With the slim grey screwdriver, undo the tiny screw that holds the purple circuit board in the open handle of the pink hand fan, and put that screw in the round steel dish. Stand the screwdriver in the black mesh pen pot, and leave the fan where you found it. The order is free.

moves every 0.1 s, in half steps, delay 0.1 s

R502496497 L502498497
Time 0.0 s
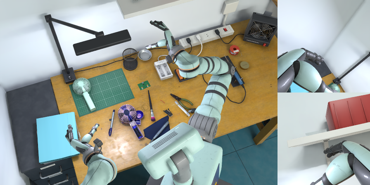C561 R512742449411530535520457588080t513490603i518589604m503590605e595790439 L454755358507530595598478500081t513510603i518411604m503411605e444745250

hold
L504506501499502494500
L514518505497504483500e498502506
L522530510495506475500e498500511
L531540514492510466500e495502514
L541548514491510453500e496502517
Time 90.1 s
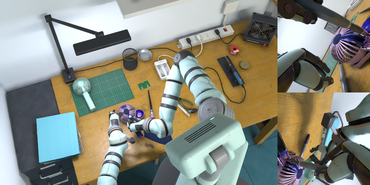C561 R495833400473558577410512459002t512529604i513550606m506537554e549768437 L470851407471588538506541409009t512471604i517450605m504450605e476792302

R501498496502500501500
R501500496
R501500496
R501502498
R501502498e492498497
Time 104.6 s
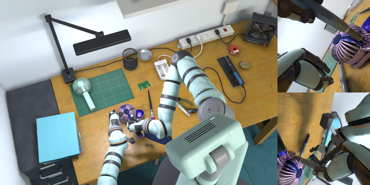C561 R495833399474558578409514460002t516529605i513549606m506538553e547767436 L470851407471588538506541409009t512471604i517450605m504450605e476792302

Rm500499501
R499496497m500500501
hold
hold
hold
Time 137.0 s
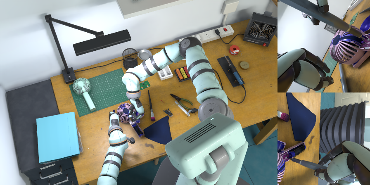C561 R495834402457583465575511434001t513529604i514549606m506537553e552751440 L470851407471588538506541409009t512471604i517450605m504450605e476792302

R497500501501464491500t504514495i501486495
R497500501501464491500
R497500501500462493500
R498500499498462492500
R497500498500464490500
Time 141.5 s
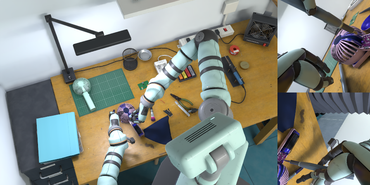C561 R495832401433573516500521402001t512529605i514549606m505537553e566741442 L470851407471588538506541409009t512471604i517450605m504450605e476792302

R498496492501556513500e446488490
R499500494504570515500e480540501
R503502495505574513500
R504502493504570515500t503515495
R500504493504564515500
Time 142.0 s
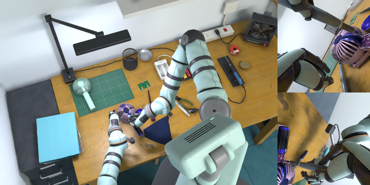C561 R494831401444565551447519418001t512529605i515549606m505537553e553742441 L470851407471588538506541409009t512471604i517450605m504450605e476792302

R497504493503558514500
R497502493502548511500
R500500493502534508500e485554487
R501500496501522506500
R499498497502512504500t503511496i500490496
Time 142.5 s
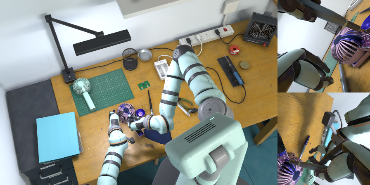C561 R495833401469559574413513453001t512529605i515549606m505537553e547762438 L470851407471588538506541409009t512471604i517450605m504450605e476792302

R501498496501506503500t503507498i500493498
Ri500493498m500500501
hold
Rt500507498
hold
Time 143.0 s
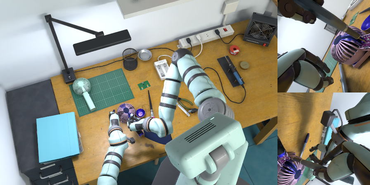C561 R495833400472558576410511459002t515529605i513550606m505537554e547765437 L470851407471588538506541409009t512471604i517450605m504450605e476792302

R501496498
R502496501
R502496504497500501500
R504496505496502502500
R504498505495502504500
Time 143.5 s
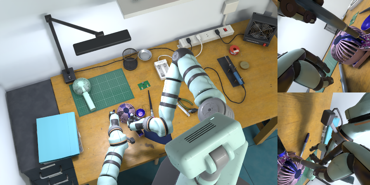C561 R495833401472559576410511458002t514529605i513550606m505537554e548764437 L470851407471588538506541409009t512471604i517450605m504450605e476792302

R503498507493502503500
R504496508494502501500
R504496505496502502500
R502496504496502502500t499507498m500500501
hold
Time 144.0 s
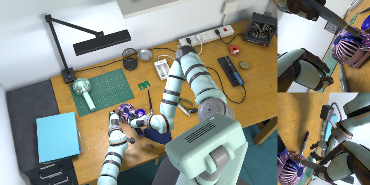C561 R496833403472562573409506460002t514529605i513550606m505537554e551763439 L470851407471588538506541409009t512471604i517450605m504450605e476792302

hold
R501498498
hold
hold
R502498497499500502500
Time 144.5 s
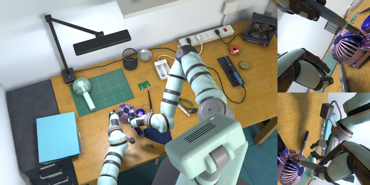C561 R496833404472563573408506460002t513529605i513550606m505537555e551762439 L470851407471588538506541409009t512471604i517450605m504450605e476792302

R504500498498498503500
R504500498
R501502498
R499502497
R501502496
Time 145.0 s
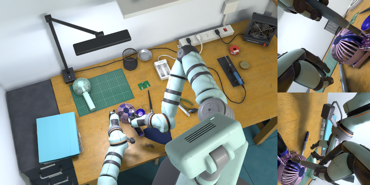C561 R496834404471563572409504459002t513529605i513550606m505537555e552762439 L470851407471588538506541409009t512471604i517450605m504450605e476792302

hold
Rt501508498i502490497
R502500501t501510497i502489496m500500499
Rt501511496i502487495
Rt501513496i502487495
